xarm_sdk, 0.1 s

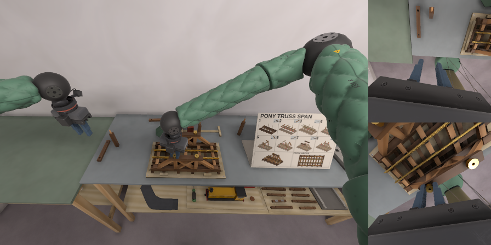R 529 58 1028, 1 -1 -100, -34 -94 0, 18. L 540 425 1161, 0 0 -100, -15 -99 0, 32. Base. Head 1 43. Camera 146 7 1600, 73 2 -69, 3 -100 0
right.set_servo_cartesian([528.5, 57.9, 1028.3, 179.8, -0.4, -19.8])
right.set_gripper_position(137)
left.set_servo_cartesian([540.4, 425.2, 1161.4, 179.8, -0.1, -8.8])
left.set_gripper_position(246)
base.move(0.0, 0.0, 0.0)
head.move(1.4, 43.0)

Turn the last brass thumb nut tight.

right.set_servo_cartesian([527.8, 58.7, 1028.1, 180.1, -0.1, -48.0])
right.set_gripper_position(0)
left.set_servo_cartesian([540.3, 425.5, 1161.2, 179.8, -0.1, -8.8])
base.move(0.0, 0.1, 0.0)
head.move(1.3, 42.9)
